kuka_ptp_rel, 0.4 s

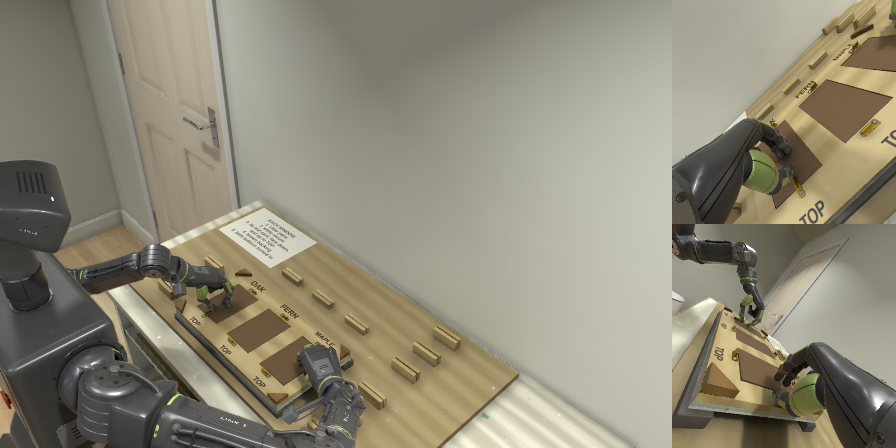R joints 74 59 -110 94 17 31 48, 472 -145 915, 23 57 -79, 30 73 62, 8, tips 16 37 123, 24 60 126, 6 60 125, -10 40 66, -21 39 59. L joints 18 40 -31 126 23 -77 35, 445 175 912, 10 -3 -99, -97 21 -11, 13, tips 15 -38 122, 24 -66 125, 6 -66 126, -10 -40 66, -22 -39 60. Torso joints 468. Base. Camera -116 -915 1977, 55 61 -57, 74 -67 -2

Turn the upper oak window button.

R: GRIP(21.7)
R: SET_thumb({thumb_x -1.0, thumb_y -2.7, thumb_z 0.9})
L: PTP_REL {A1 0.80, A2 0.99, A3 1.16, A4 1.95, A5 1.89, A6 -2.07, A7 0.21}
L: GRIP(21.3)
L: SET_thumb({thumb_x -0.6, thumb_y 8.6, thumb_z 2.3})
